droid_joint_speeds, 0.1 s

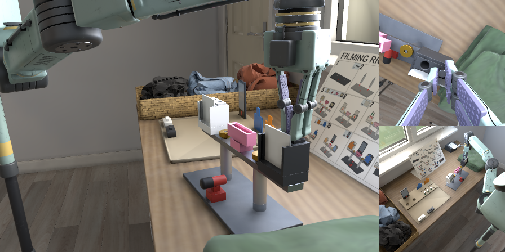R joints 68 107 -91 52 -76 99 -46, 725 -427 204, 0 -1 -100, 52 -85 0, 11. Torso joints 602. Base. Camera 464 -927 376, 17 94 -29, 98 -20 -5

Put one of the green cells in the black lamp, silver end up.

[0.00, 0.00, 0.00, 0.01, -0.01, 0.00, 0.00, 0.82, 0.001, 0.000, 0.000, 0.00]
